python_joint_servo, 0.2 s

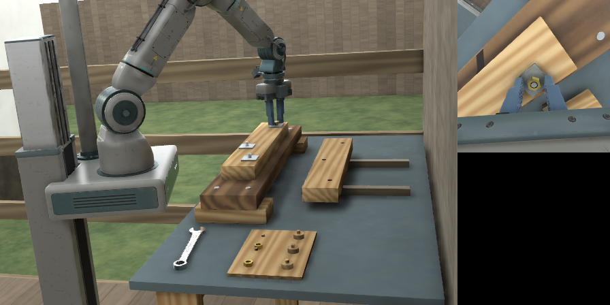R joints -24 34 17 99 -12 49 -85, 478 312 134, -1 0 -100, 75 66 -1, 29. Torso joints 494. Base. Camera 403 -1550 553, -4 96 -27, 100 2 -8
arm.servo_j([-0.423, 0.589, 0.293, 1.733, -0.210, 0.855, -1.480])
arm.gripper.move(0.029)
torso.move(0.494)
base.move(0.000, 0.000, 0.000)

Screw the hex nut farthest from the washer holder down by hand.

arm.servo_j([-0.398, 0.593, 0.327, 1.731, -0.235, 0.862, -1.600])
arm.gripper.move(0.013)
